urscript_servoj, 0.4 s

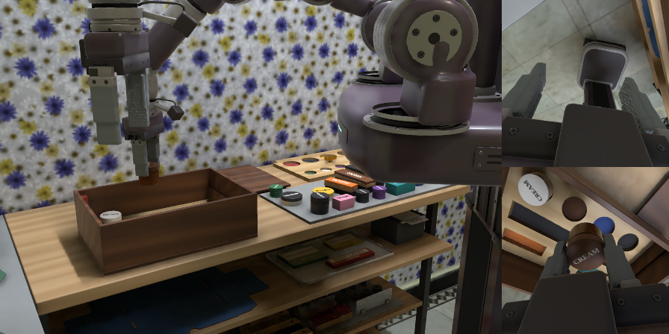R joints 1 57 20 60 -1 44 7, 569 -200 149, -1 -1 -100, -14 -99 1, 45. L joints 4 17 14 102 0 47 -4, 442 216 338, 0 0 -100, 0 -100 0, 94. Torso joints 790. Camera 176 853 484, 14 -95 -29, -99 -14 -1
servoj([0.0195, 0.9876, 0.3457, 1.0394, -0.0099, 0.7714, 0.1304]) # right
rq_move(134) # right
servoj([0.0701, 0.2965, 0.2504, 1.7773, -0.0024, 0.8158, -0.0686]) # left
rq_move(0) # left
set_torso([0.790])

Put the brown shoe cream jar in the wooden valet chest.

servoj([-0.0090, 1.1884, 0.2955, 0.8767, -0.0035, 0.7703, 0.1279]) # right
rq_move(172) # right
servoj([0.0713, 0.2949, 0.2506, 1.7791, -0.0007, 0.8162, -0.0709]) # left
